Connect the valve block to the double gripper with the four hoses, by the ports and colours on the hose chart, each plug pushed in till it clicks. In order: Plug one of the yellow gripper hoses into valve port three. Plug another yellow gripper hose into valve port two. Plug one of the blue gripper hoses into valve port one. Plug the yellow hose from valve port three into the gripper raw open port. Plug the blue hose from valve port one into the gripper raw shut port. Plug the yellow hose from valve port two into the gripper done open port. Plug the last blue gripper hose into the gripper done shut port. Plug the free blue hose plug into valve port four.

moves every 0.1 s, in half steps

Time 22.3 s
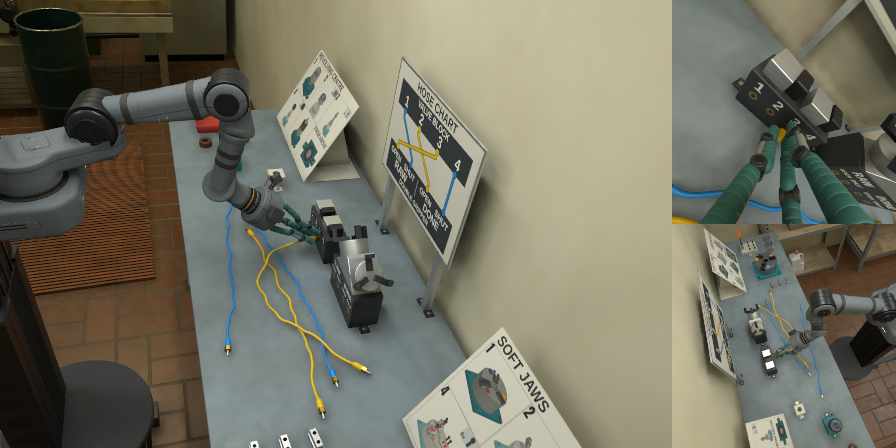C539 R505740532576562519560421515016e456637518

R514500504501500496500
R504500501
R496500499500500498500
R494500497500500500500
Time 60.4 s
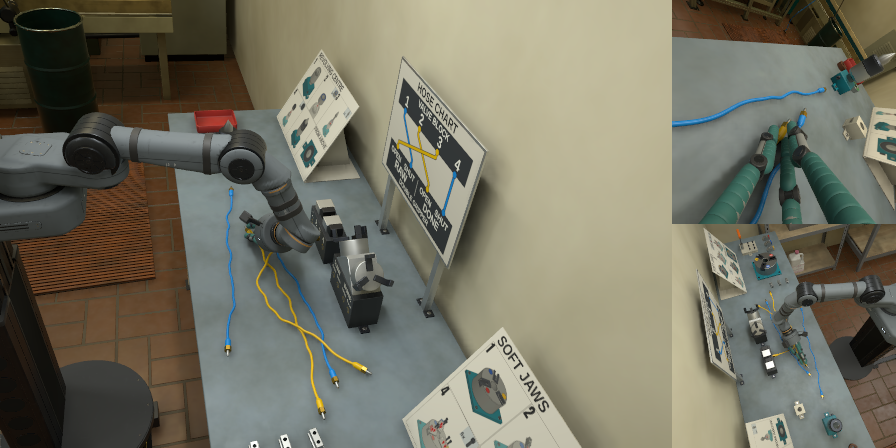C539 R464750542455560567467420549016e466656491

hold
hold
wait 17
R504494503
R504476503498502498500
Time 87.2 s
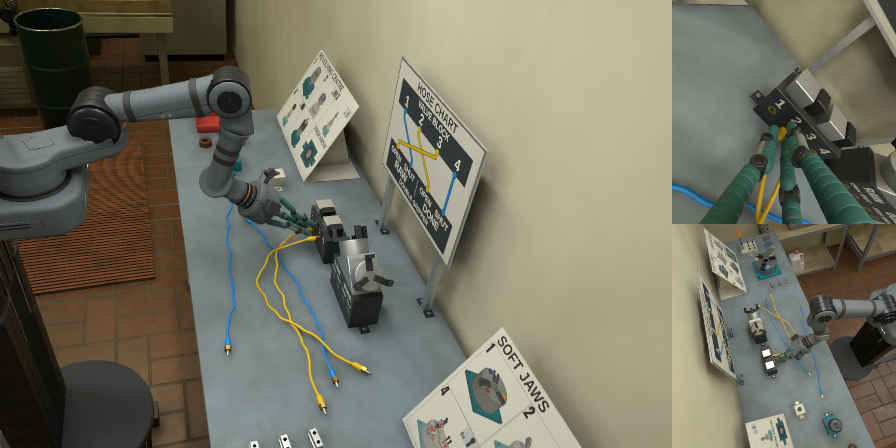C539 R502741540576561524558421518016e454637523

hold
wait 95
R492500499500500502510
R494500499500500502508
R496498499
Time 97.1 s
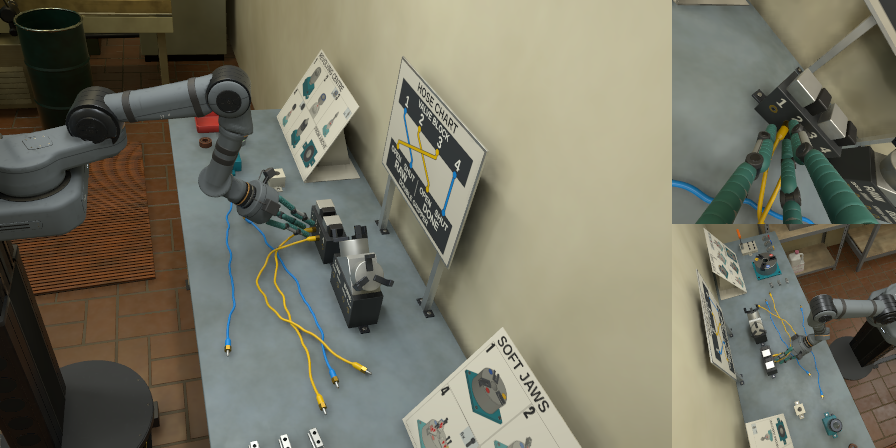C539 R501740540575561524559421518024e454637523

R498498500
R496494499
R492486497
R480474497500496500500
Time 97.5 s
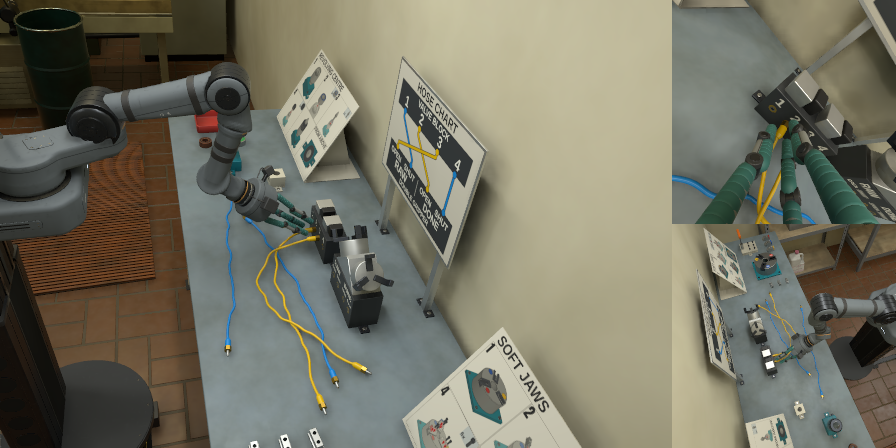C539 R499738540575561524559421519024e454635523

R472464498500490502500
R464462496497480506500
R460464500496470510514
R459472506494460511500
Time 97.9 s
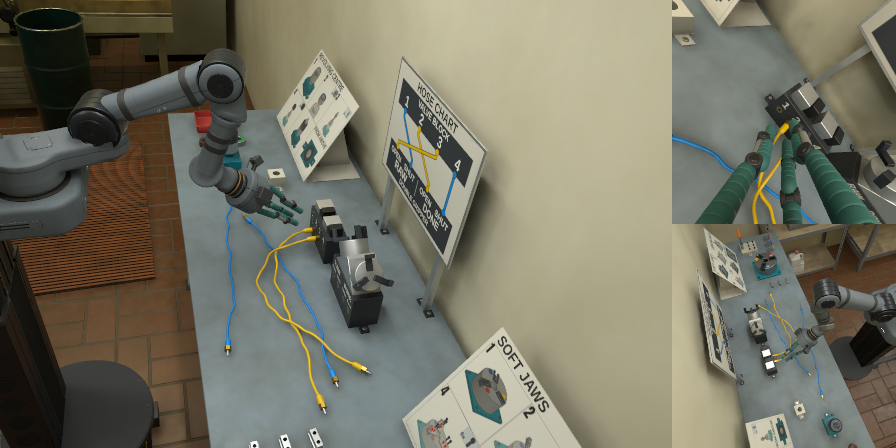C539 R491730540567566535558425531027e452625516

R460482510492452513500
R460490512492448515500
R462494510490446515500
R464498511488446512500
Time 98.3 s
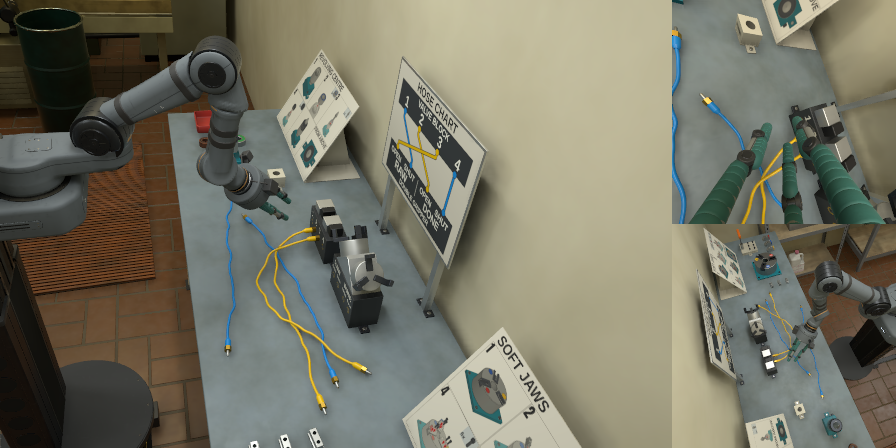C539 R482728542543574551548433557038e450614505

R466502513491446509500
R465504515493446507500
R466504513495446503500
R468506513498446502500
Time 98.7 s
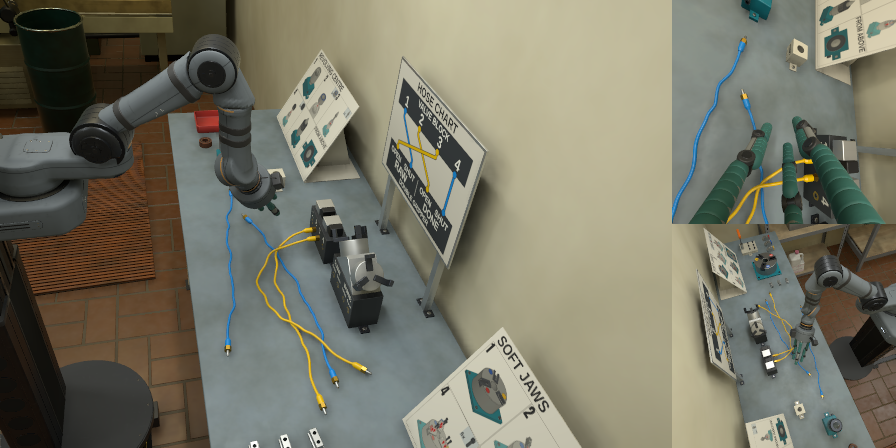C539 R475728545518578560522438575038e450612501

R468508513502446500500
R469510515508448499500
R469514515512448500500
R469516515514448502500
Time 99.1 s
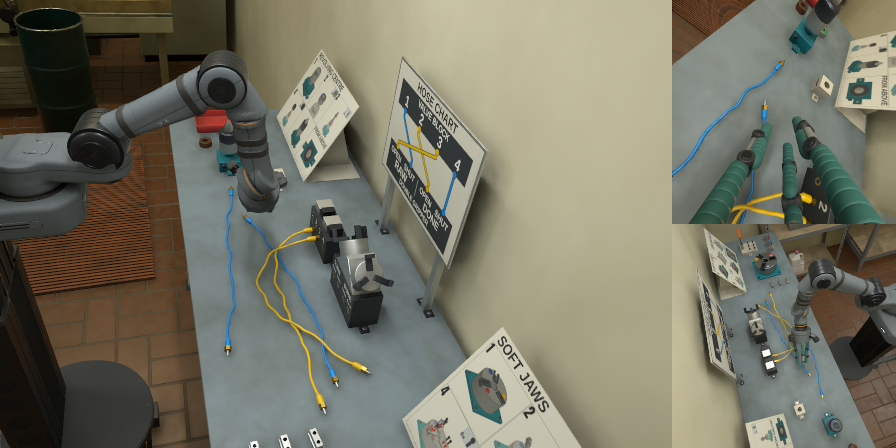C539 R468731549492574567492433574038e455618498

R469518515516450502500
R473524514517452505500
R478528513517454507500
R482532511513458506500
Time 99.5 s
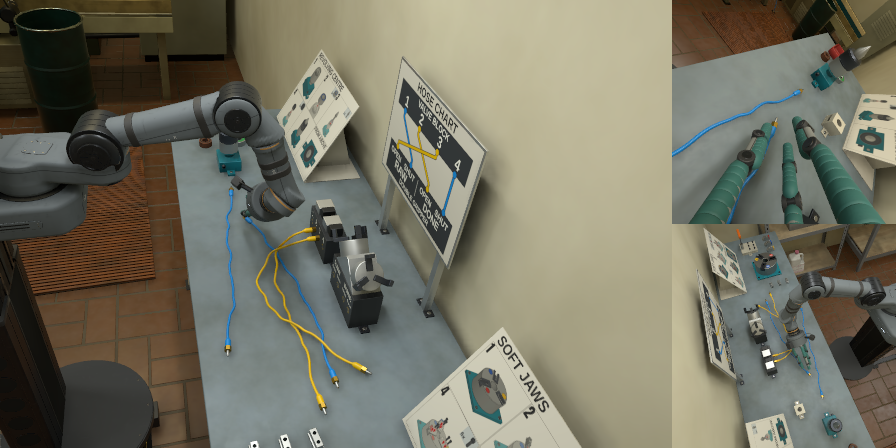C539 R462736551464565567470424557038e462633498

R489532508510466504500
R495528505508476501500
R498522502506484501500
R500514502502490500500
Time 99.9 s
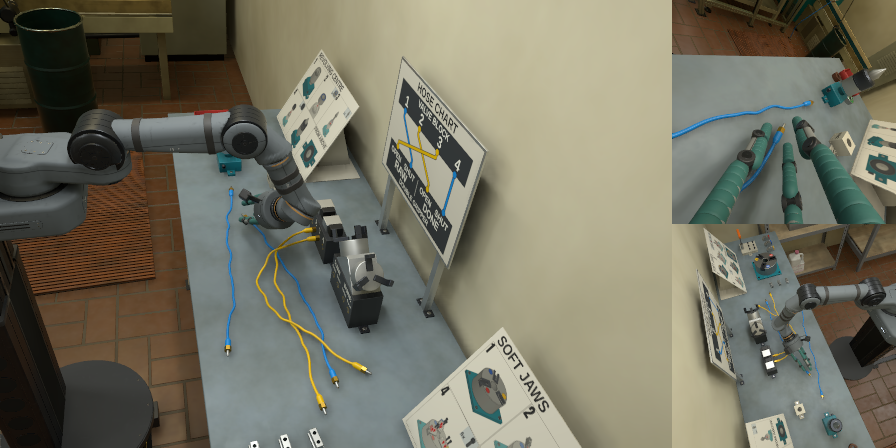C539 R461742552451560563463420547038e465647501

R502508502500496500500
hold
R500500500500500500500
R500500498
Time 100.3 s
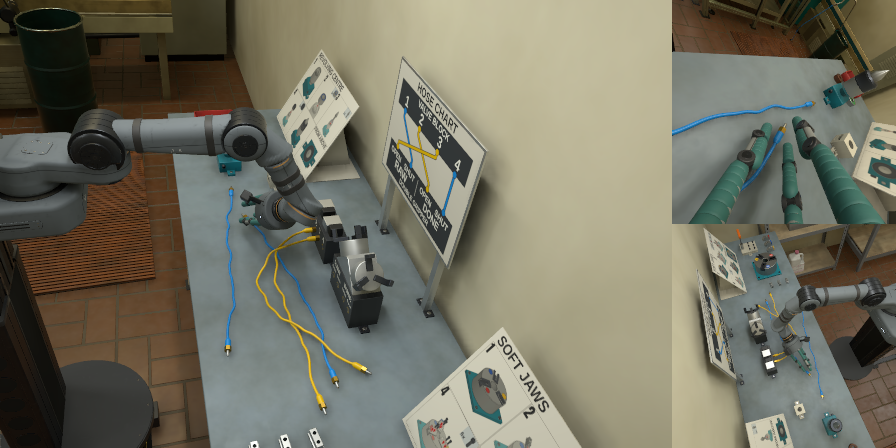C539 R461742552450560562462420547038e465649502

hold
R502502502500500498497
R501508508497498495500
R502514514493494495492
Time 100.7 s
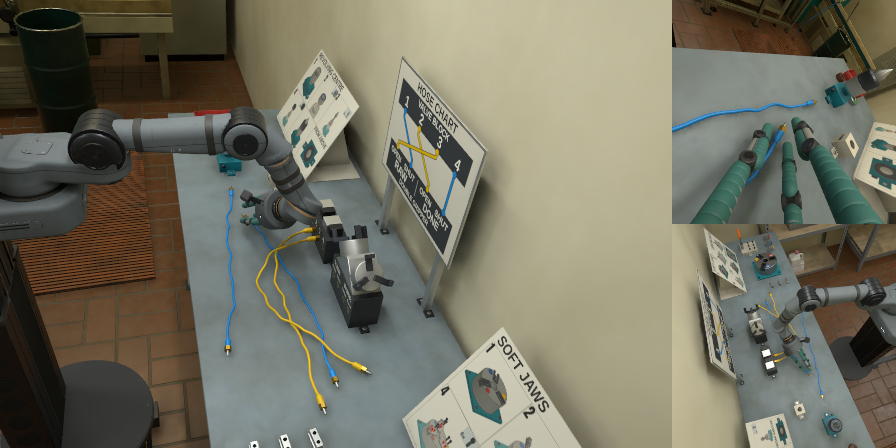C539 R461744553450562560460422548034e465649503

R501518518491492494500
R501524516493494493495
R500524510497496495500
R502520502498498498495
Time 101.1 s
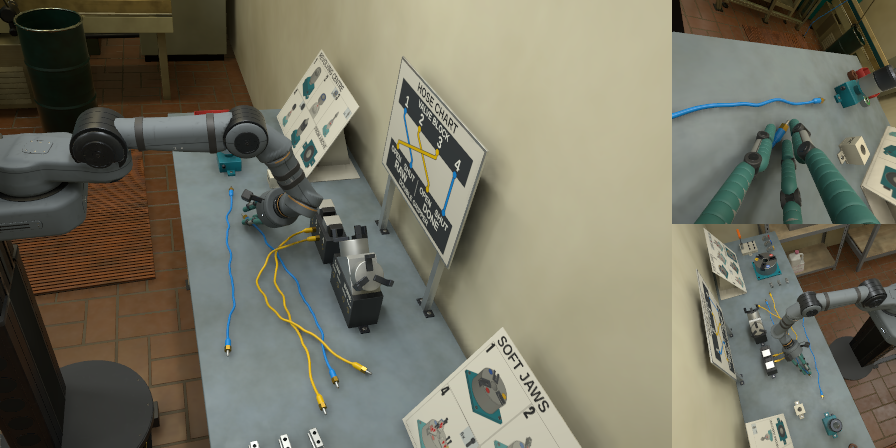C539 R461748556450566555455425549025e464651508

R502514500
R500510500
hold
R502506502498502500479
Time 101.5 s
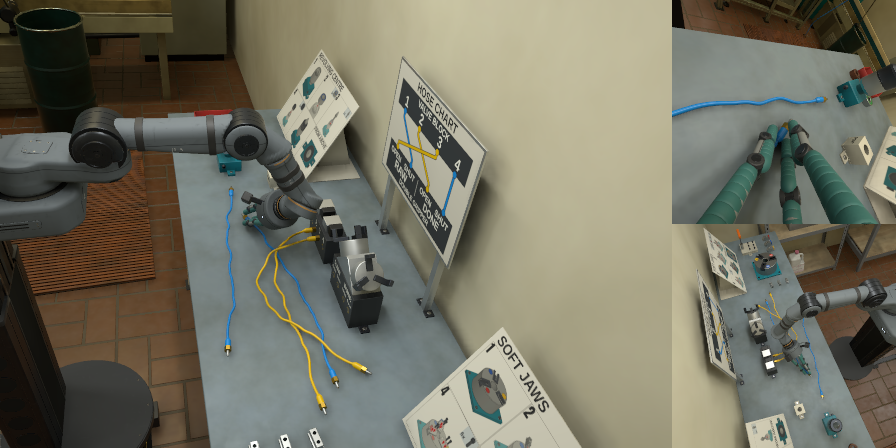C539 R461750556450567555455425549020e464653508

R502508502
R502508502500500498500
hold
hold
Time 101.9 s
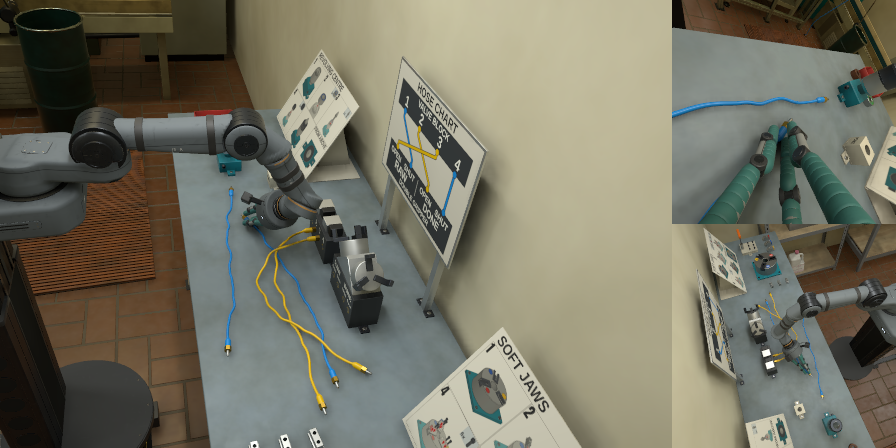C539 R461750556450567555455426549016e464653508

hold
hold
hold
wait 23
R503492505
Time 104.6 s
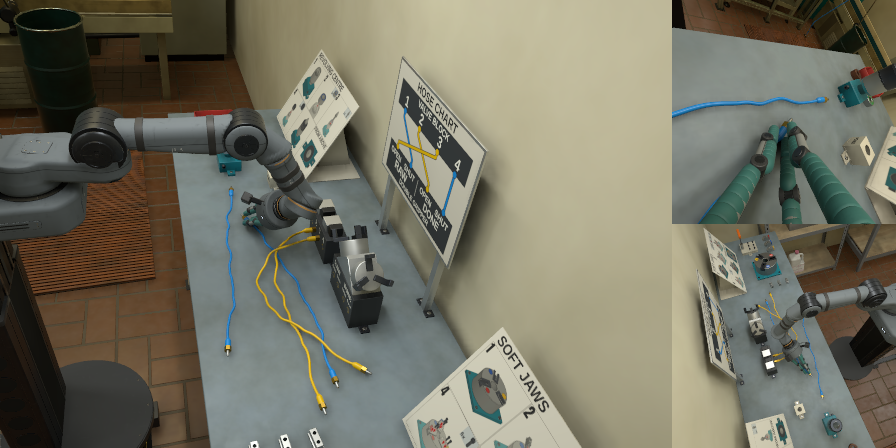C539 R461750556450567555455426549015e464653508

R503476505500504500500
R502458500500514500500
R502448498498528498500
R503448494496540497500
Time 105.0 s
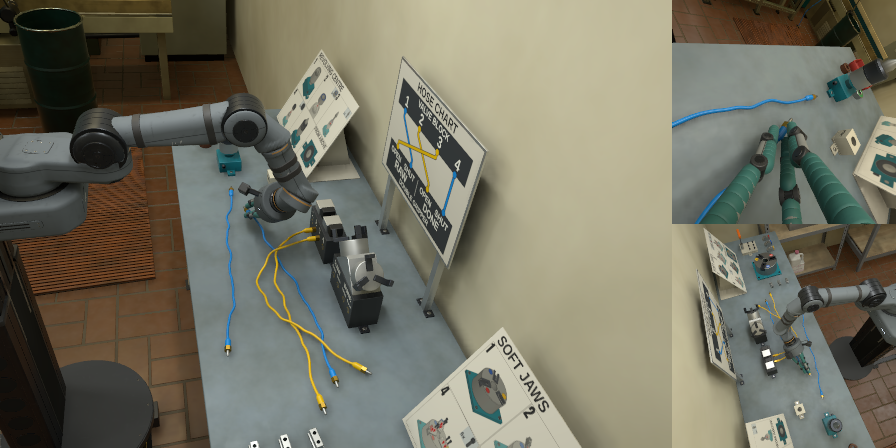C539 R462742556458568560460427555015e463641506

R505454493494546499500
R512460490494550499500
R514466488494550499500
R519474485494550499500
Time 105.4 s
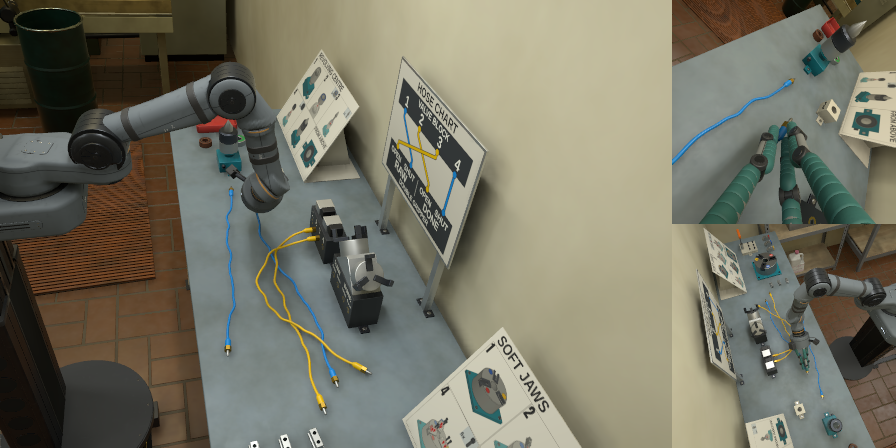C539 R464733554484572568482430570015e458624501

R523480483496550501500
R527488484496550501500
R529494484498550502500
R531498485498552500500
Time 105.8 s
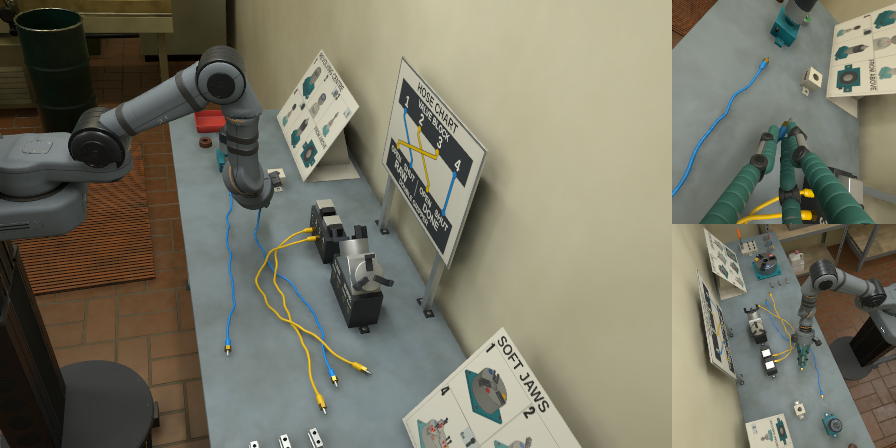C539 R470730551510574567511433573015e454617500

R533500485500552500500
R532504487502552500500
R532508487502552498500
R534512487503552496500
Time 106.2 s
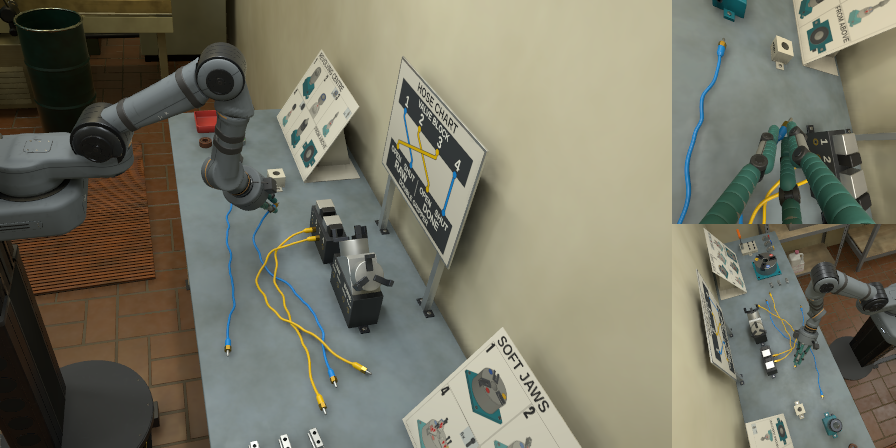C539 R477730548536573558539432562015e454617505

R534512491505552495500
R535516493505554495500
R535520495503552494500
R535522499503550492500
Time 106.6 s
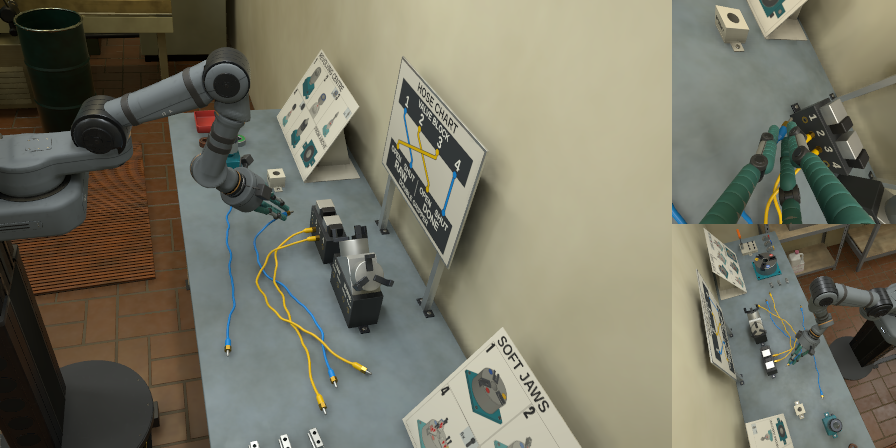C539 R485734546558570542557429541015e454624516

R532522503503546492500
R527524506503538494500
R523522508501528496500
R515514506501520496500
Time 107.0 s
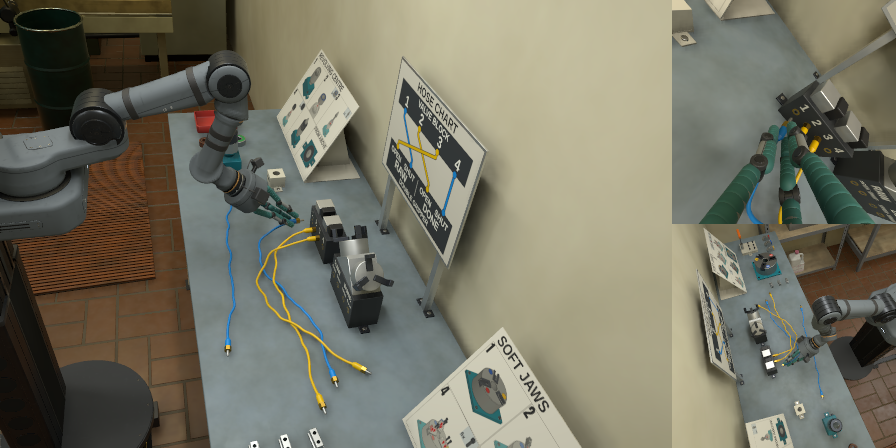C539 R491739546570567524564426523015e452632531

R509508506500512498500
R505504505
hold
hold
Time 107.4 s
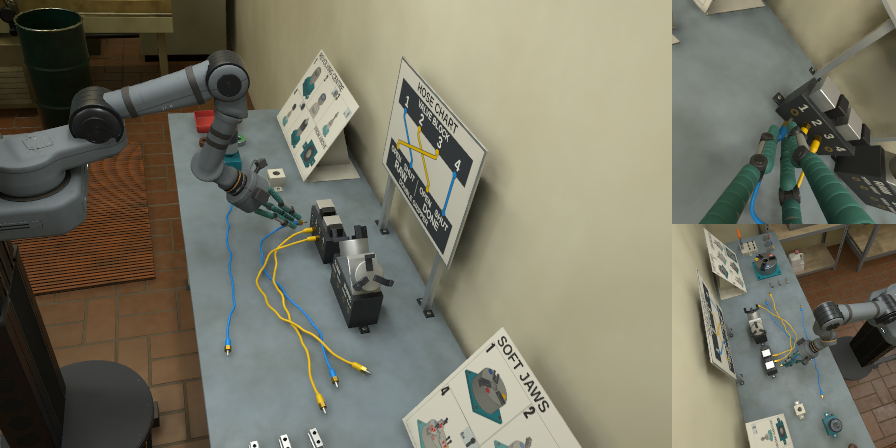C539 R492740546572567520564426519016e451633534

R500500500
hold
hold
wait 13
R506500503
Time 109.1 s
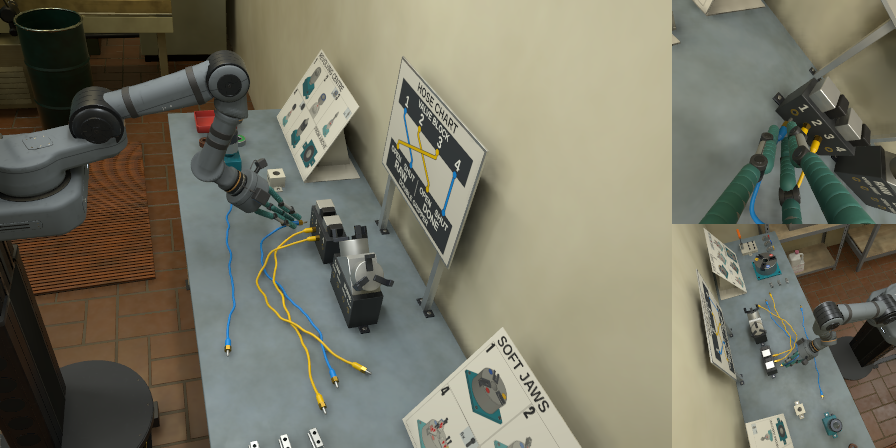C539 R492741547571567521564426519016e451633534

R511500506502500502500
R513500506
R514498504
R512498504
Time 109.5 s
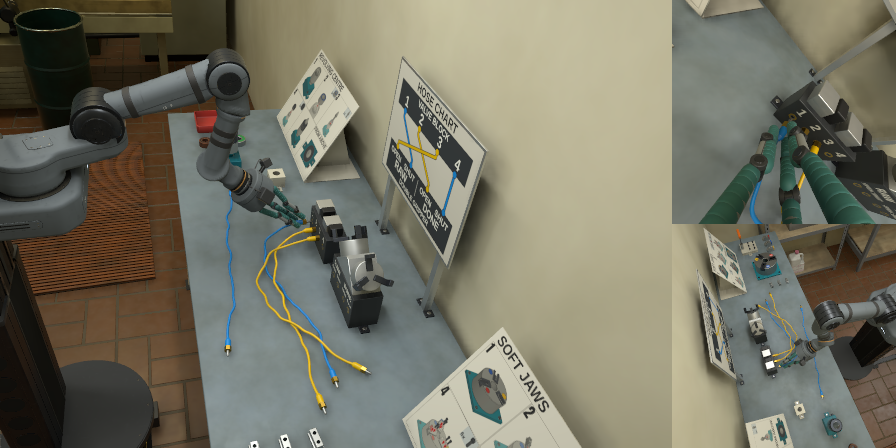C539 R495740548571567521565426519016e451632534

R512500504
R514500504
R515498504
R519498507500500498500
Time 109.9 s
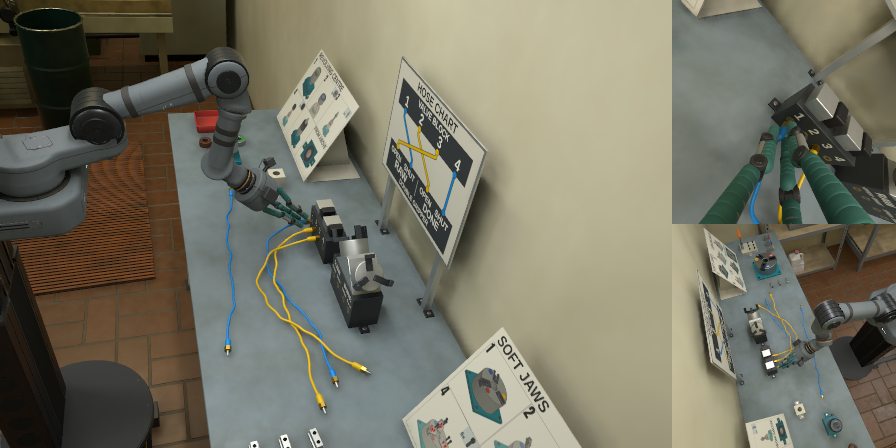C539 R497740548570568521565427519016e451632534

R523498508
R525498508501498496500
R529496509503498494500
R535496512
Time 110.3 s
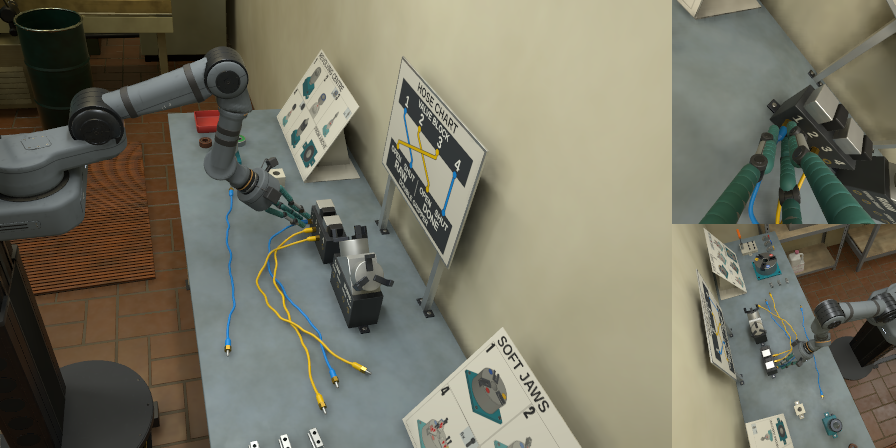C539 R499740549570568522565426519016e451632534

R538496514501500492500
R533494511
R533492511
R535494512
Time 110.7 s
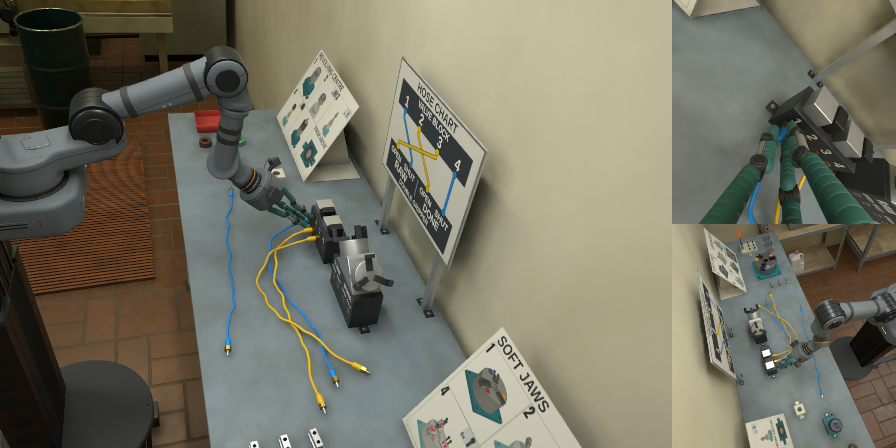C539 R499741549570569520566427519016e451631534

R533496511
R523496508
R512496504501498494500
R500496500
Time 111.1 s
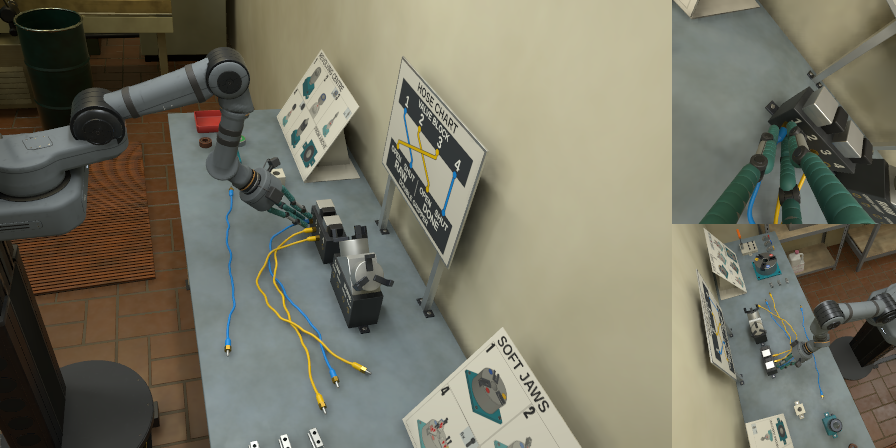C539 R499741549570568521565427519015e451632534

R492496499500500498500
R490496498
R490498498
hold
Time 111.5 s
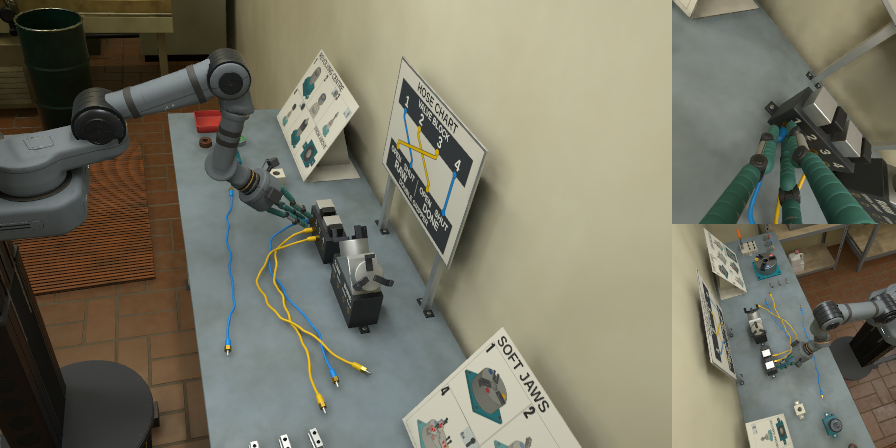C539 R499741549571567521564426519015e451632534

hold
hold
hold
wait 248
R490498498500500502510
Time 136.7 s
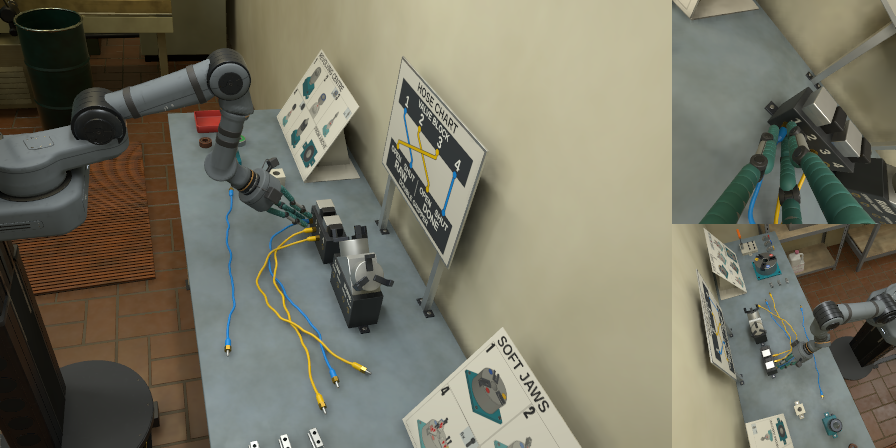C539 R499741549571567521564426519015e451632534

R490498498500500502508
R492498499
hold
R500500500
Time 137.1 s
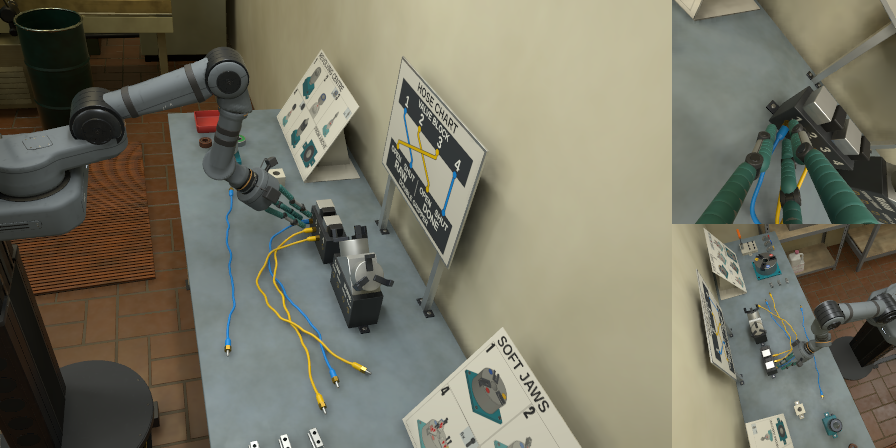C539 R498740549571567521565426519024e451632534

R496494497
R493484495
R488472484
R489462468500502502515
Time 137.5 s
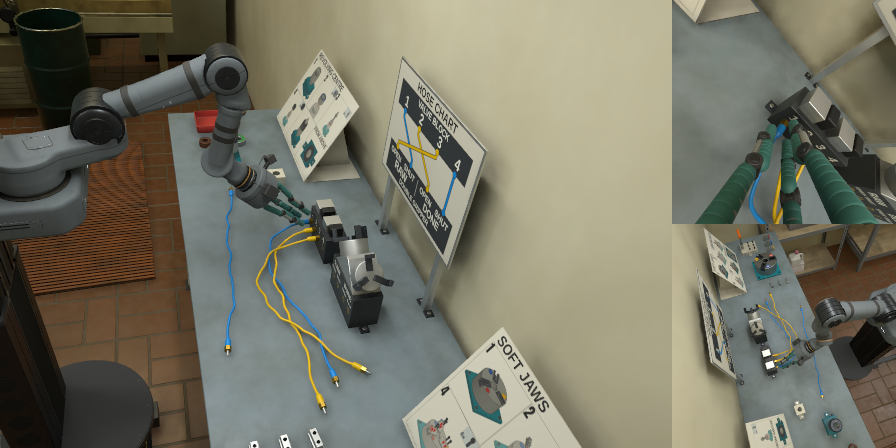C539 R497737547571567521565426519024e450628533

R495458441499506504500
R503460417499510506500
R516468399498516510500
R526478387498520514500
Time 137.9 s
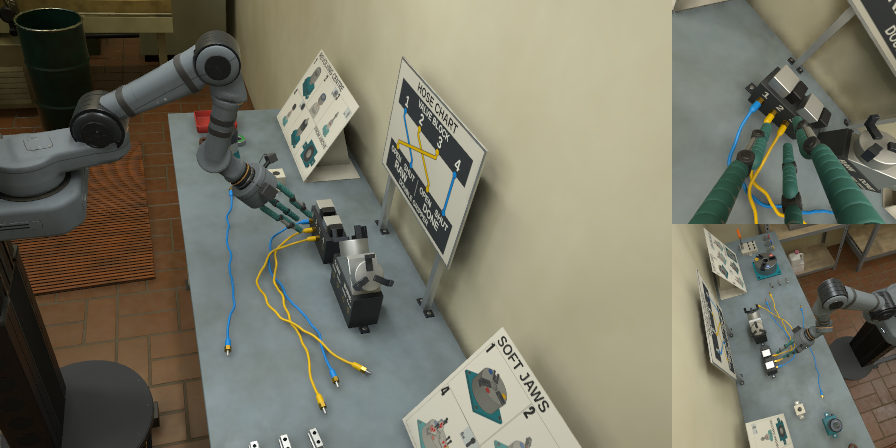C539 R497728530569571515570430514039e448617520

R533488384498522516500
R535494382497524518500
R538496385498526514500
R540500387498528510500
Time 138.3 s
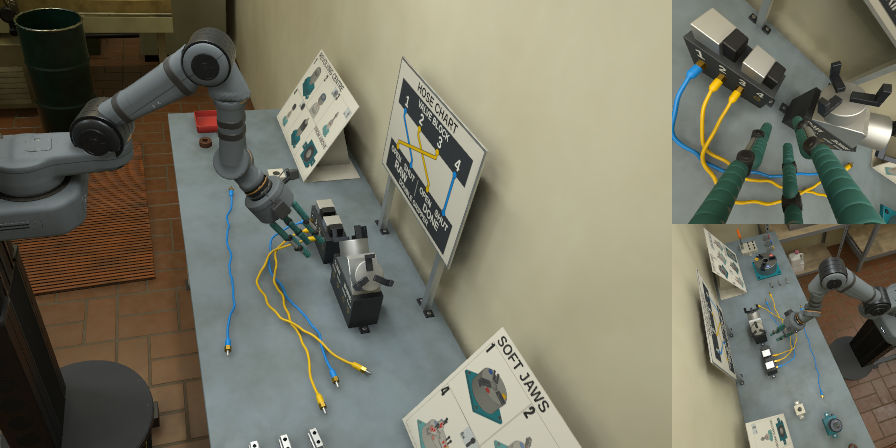C539 R505727505561579502579438502039e448610503

R542502385499528506500
R542504385500528500500
R544506386497530491500
R544510389496528485500
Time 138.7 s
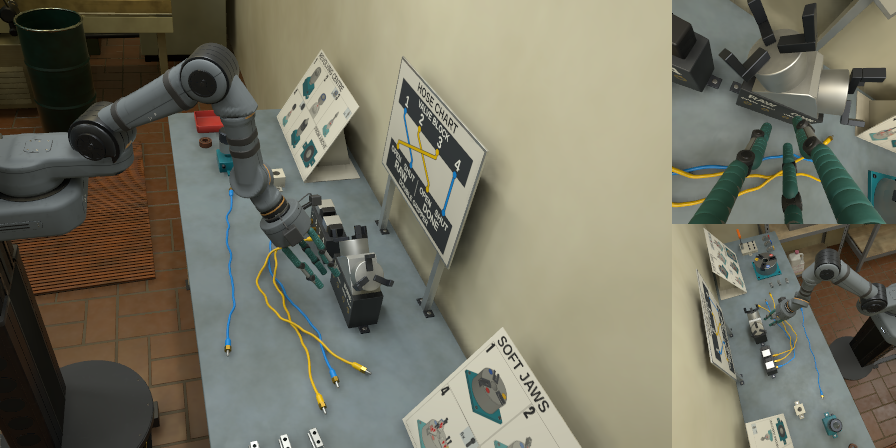C539 R515728479560579488578439485039e451614491

R543512391495526479500
R545514392494526477500
R544520398491524478500
R543526406491522480500
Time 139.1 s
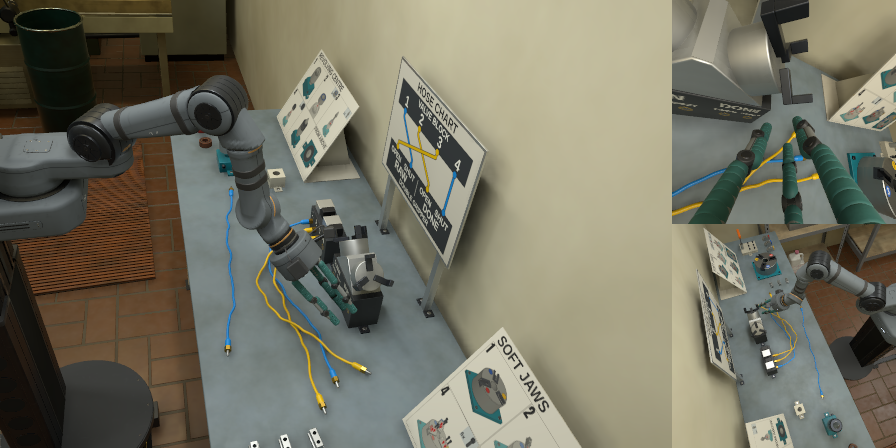C539 R525731456567569473564427474039e456625481

R537532421492518485500
R530538438494514487500
R520536461495510491500
R509532481497506495500
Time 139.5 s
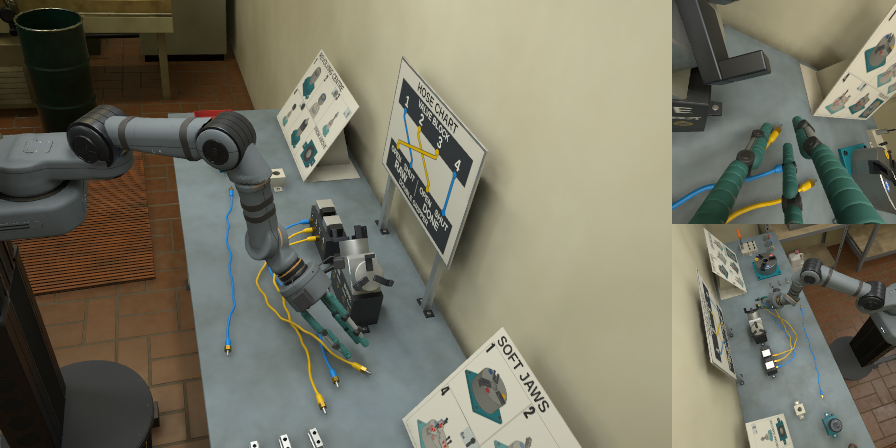C539 R532739441570561463554421471039e460639475

R503522494
R502512500
R502504500500500498500
hold
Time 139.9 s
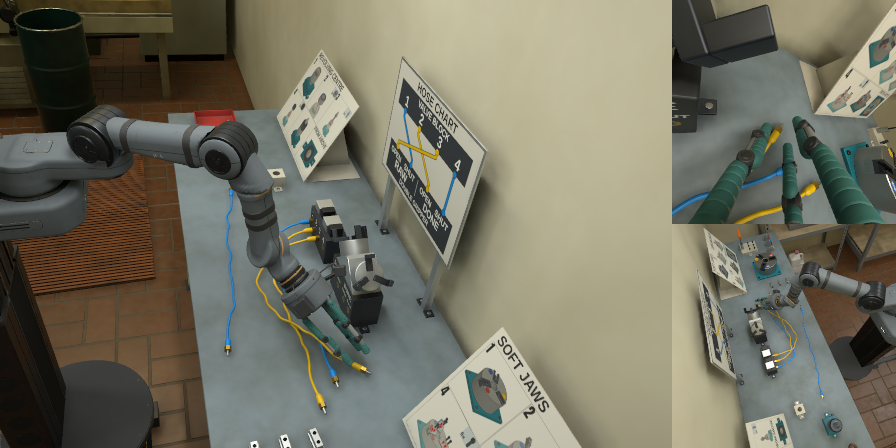C539 R533742441570560462553420471039e461643475

hold
hold
R500508500500500500496
R500516498498500500491
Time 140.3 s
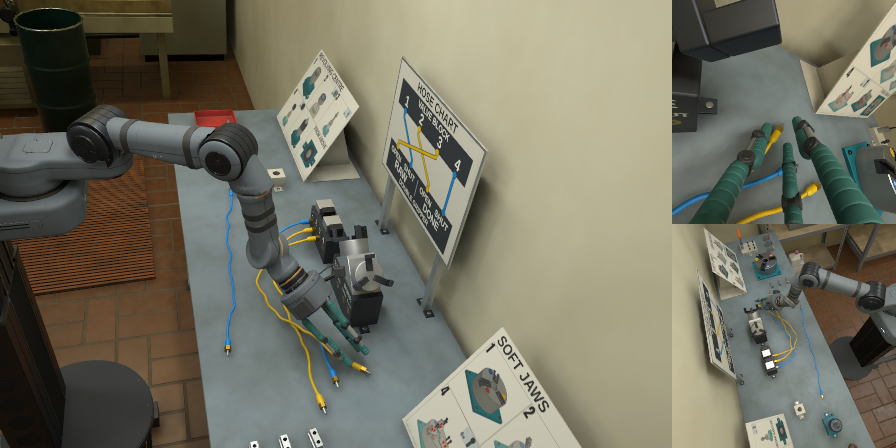C539 R533744440570560462553420471035e461644475

R503520496
R503522496500500500495
R500522498
R500522500500500500495
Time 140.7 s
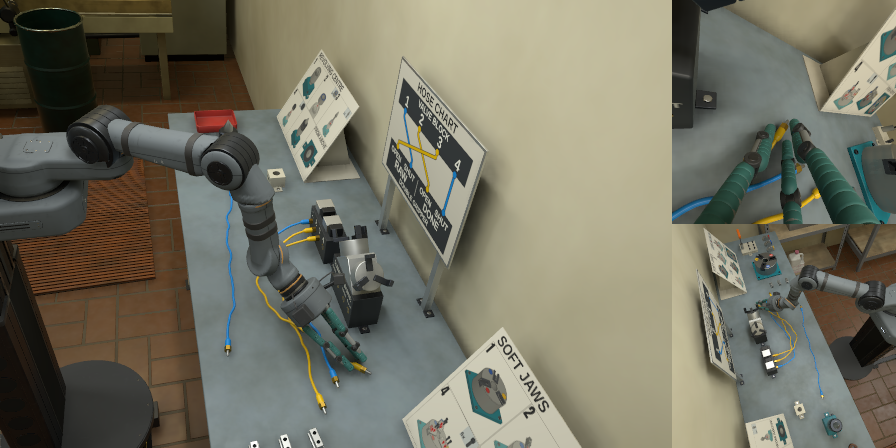C539 R533748440570560462552420471026e461648474

R502518500
R500514500
hold
R500508500500500502478
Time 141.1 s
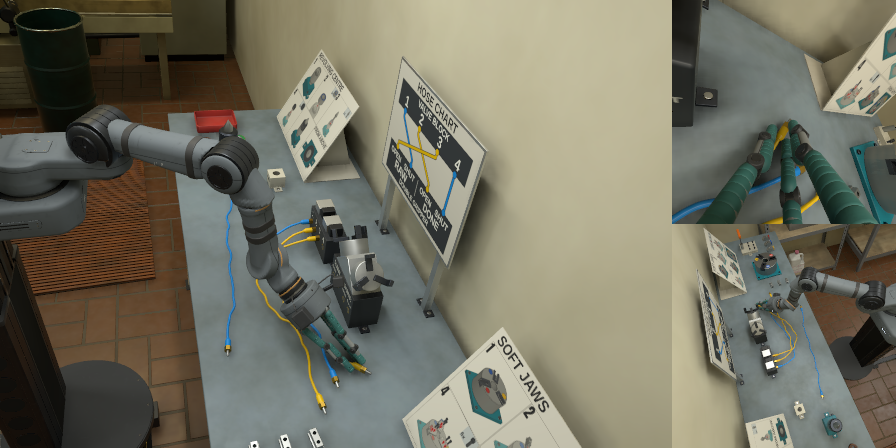C539 R533750440571559461552420472021e462651474

hold
R500508498
hold
hold
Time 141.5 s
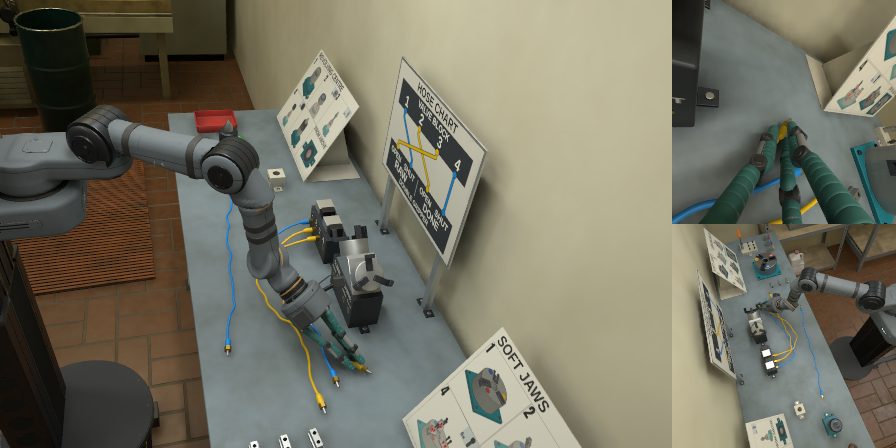C539 R533750440571560461552420472016e462651475

hold
hold
hold
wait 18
R498500498
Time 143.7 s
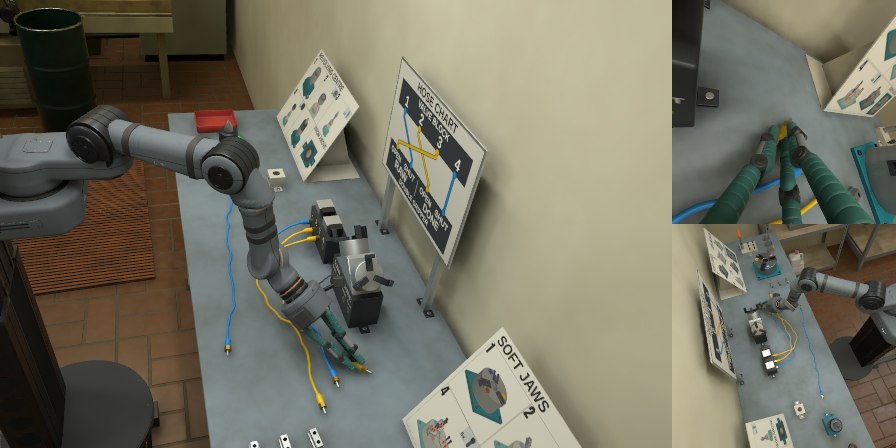C539 R533750440571560461552420472015e462651475

R498490498
R496470501502498502500
R493452509503494505500
R482440522505488509500
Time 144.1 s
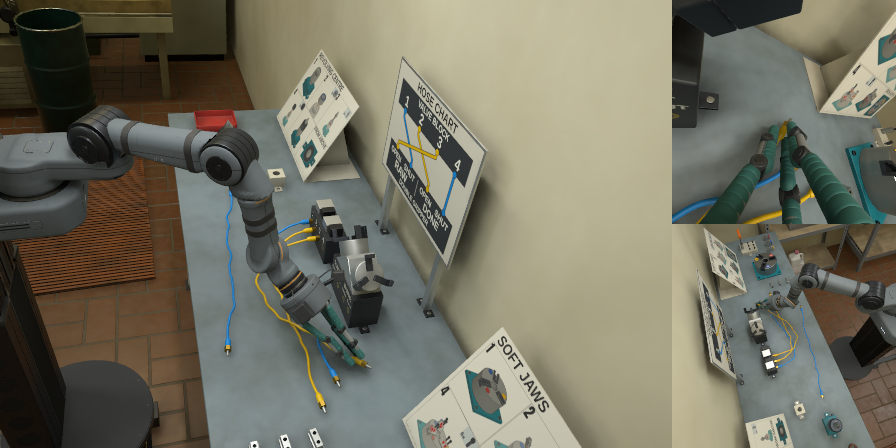C539 R532744441570561463554421472015e461644474

R473438532506482515500
R460448546509476520500
R452460561508472524500
R446474571508468524500
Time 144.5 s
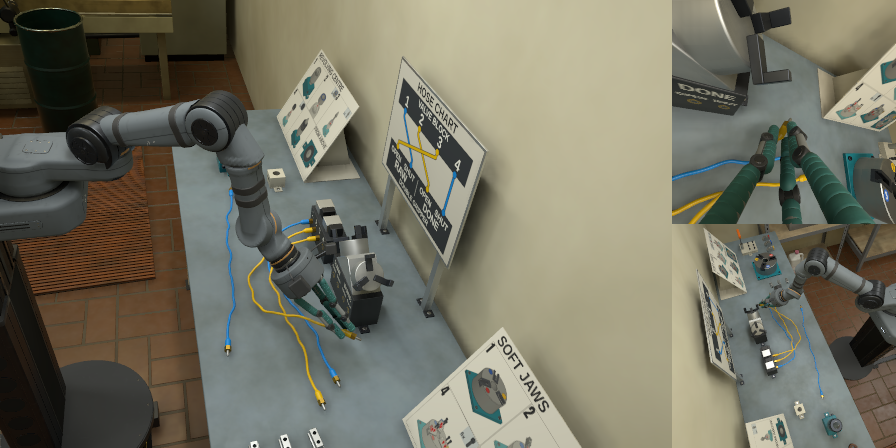C539 R524733451566572478569430479016e455625474

R447484577507466521500
R449492579504464513500
R448500583502462502500
R452504586502464490500
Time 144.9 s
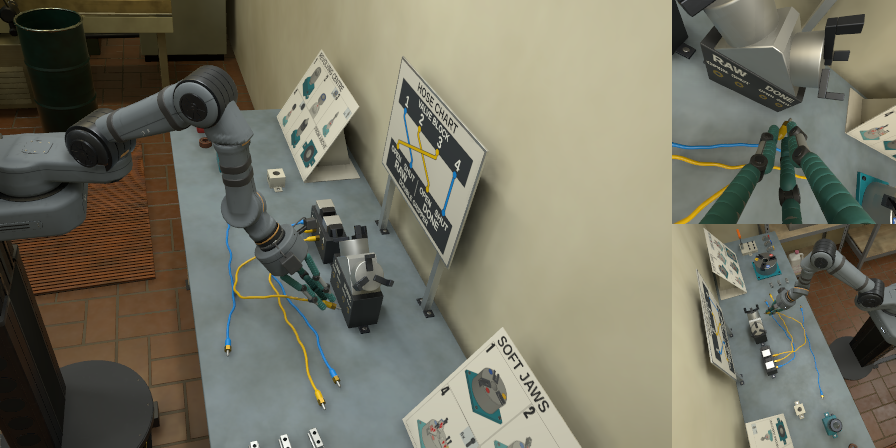C539 R512730468562578496578437497016e451616475

R456510586502466484500
R462516585503468480500
R473522581504470476500
R487530571505474479500
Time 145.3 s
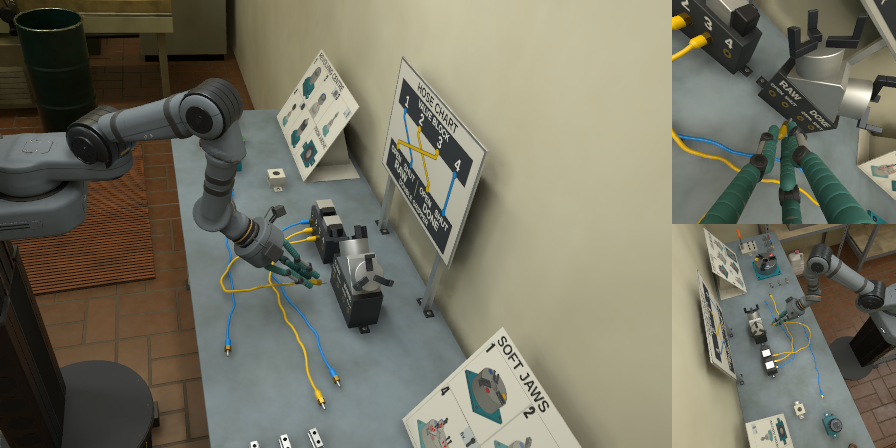C539 R504733486572568513566427514016e454624475

R501534557504480485500
R510532538504486488500
R513526522503492494500
R511516510502494498500
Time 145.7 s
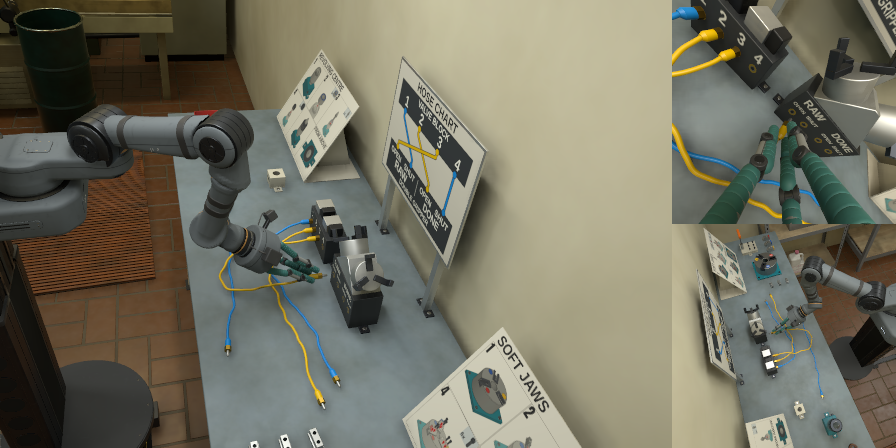C539 R506740495576561523558420518016e459637474

R506508503
hold
hold
hold
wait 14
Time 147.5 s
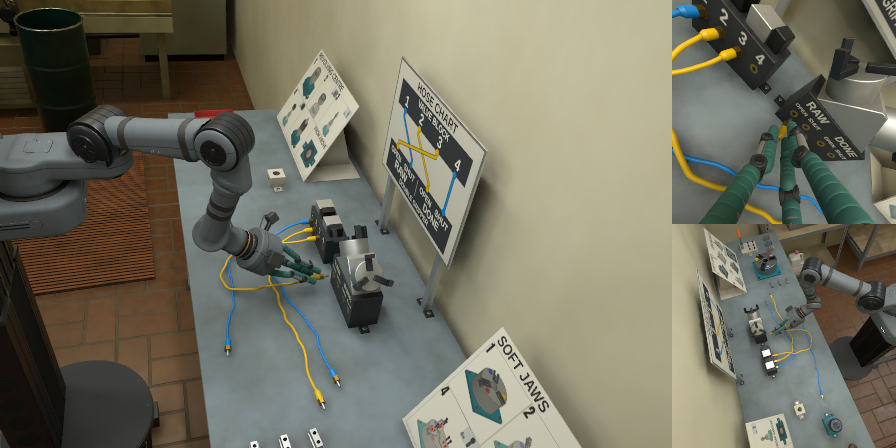C539 R507741496576560525557420519016e459638474

R506500503
R511500506
R513500506
R514500504
